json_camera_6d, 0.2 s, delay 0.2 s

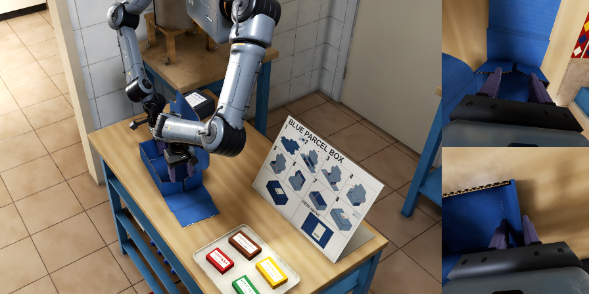R -239 4 1909, 1 76 65, -45 -58 68, 30. L -139 100 1720, 0 76 65, -90 29 -33, 57. Base. Camera 1282, 0 -76 -65
{"right": {"position": [-0.239, 0.004, 1.909], "rotation": [-0.894, 0.294, -0.338, -0.448, -0.577, 0.682], "gripper": 0.030}, "left": {"position": [-0.139, 0.100, 1.720], "rotation": [0.433, 0.589, -0.683, -0.901, 0.285, -0.326], "gripper": 0.057}, "base": [0.000, 0.000, 0.000]}

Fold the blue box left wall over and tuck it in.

{"right": {"position": [-0.240, 0.000, 1.917], "rotation": [-0.893, 0.299, -0.335, -0.449, -0.591, 0.670], "gripper": 0.019}, "left": {"position": [-0.133, 0.107, 1.727], "rotation": [0.433, 0.587, -0.684, -0.901, 0.289, -0.322], "gripper": 0.058}, "base": [0.000, 0.000, 0.000]}
